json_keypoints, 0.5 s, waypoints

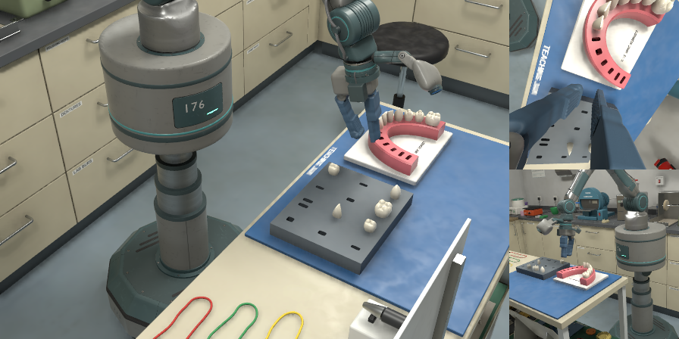R 624 150 992, 22 13 -97, 85 46 25, 20. Base. Camera 1408 -689 1767, -65 45 -61, 57 82 0
{"arm": {"points": [597.4, 134.0, 1108.1, 606.4, 140.3, 986.9, 640.6, 158.9, 997.1]}, "base": [0.0, 0.0, 0.000]}

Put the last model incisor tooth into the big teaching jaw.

{"arm": {"points": [705.2, -35.2, 1082.3, 712.4, -31.8, 960.8, 748.9, -17.5, 970.1]}}
